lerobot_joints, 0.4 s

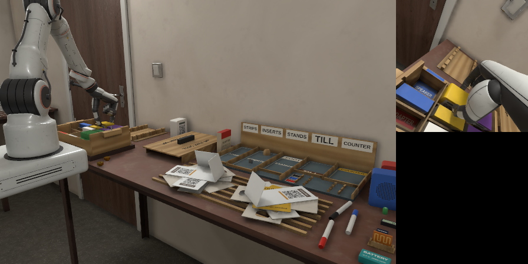R joints -43 29 104 -59 35 74, 574 385 126, -4 0 -100, 100 1 -4, 28, tips 21 33 176, 21 101 178, 9 64 89, -15 61 80, -31 59 73. Torso joints 580. Base. Camera -318 -1016 470, 74 63 -25, 64 -76 -2
{"j1.pos": -42.7, "j2.pos": 28.6, "j3.pos": 104.1, "j4.pos": -58.7, "j5.pos": 34.6, "j6.pos": 73.6, "grip.pos": 20, "thumb_x.pos": 21.3, "thumb_y.pos": 33.3, "thumb_z.pos": 176.4, "index_x.pos": 21.1, "index_y.pos": 101.3, "index_z.pos": 177.9, "middle_x.pos": 8.9, "middle_y.pos": 63.6, "middle_z.pos": 88.8, "ring_x.pos": -14.6, "ring_y.pos": 60.9, "ring_z.pos": 79.6, "little_x.pos": -31.0, "little_y.pos": 59.1, "little_z.pos": 72.5, "t1.pos": 580.1, "forward.pos": 0.0, "left.pos": 0.0, "turn_left.pos": 0.0}

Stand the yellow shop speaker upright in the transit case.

{"j1.pos": -42.7, "j2.pos": 28.8, "j3.pos": 104.5, "j4.pos": -60.0, "j5.pos": 33.9, "j6.pos": 75.5, "grip.pos": 9, "thumb_x.pos": 22.3, "thumb_y.pos": 46.2, "thumb_z.pos": 173.6, "index_x.pos": 23.3, "index_y.pos": 89.2, "index_z.pos": 175.7, "middle_x.pos": 8.8, "middle_y.pos": 63.6, "middle_z.pos": 88.7, "ring_x.pos": -15.0, "ring_y.pos": 61.4, "ring_z.pos": 79.2, "little_x.pos": -30.1, "little_y.pos": 58.4, "little_z.pos": 72.6, "t1.pos": 580.1, "forward.pos": 0.0, "left.pos": 0.1, "turn_left.pos": 0.0}
